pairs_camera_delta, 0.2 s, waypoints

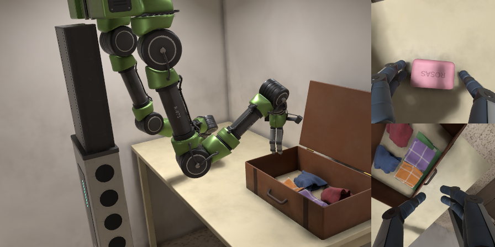R 337 88 1347, 9 95 31, -39 32 -86, 28, tips 0 -23 146, 12 22 147, -12 22 147. L 38 184 1965, -34 90 28, -4 -31 95, 105, tips 0 62 146, 12 -61 147, -12 -61 147. Base. Camera 815, -9 -95 -31

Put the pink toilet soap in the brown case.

R: grip=-1 thumb thumb_x=+0 thumb_y=+0 thumb_z=+0 index index_x=+0 index_y=+0 index_z=+0 middle middle_x=+0 middle_y=+1 middle_z=-1 | L: position x=+0 y=+0 z=+0 rotation rx=+0.1 ry=+0.0 rz=+0.0 grip=-10 thumb thumb_x=+0 thumb_y=-5 thumb_z=+0 index index_x=+0 index_y=+5 index_z=+0 middle middle_x=+0 middle_y=+5 middle_z=+0
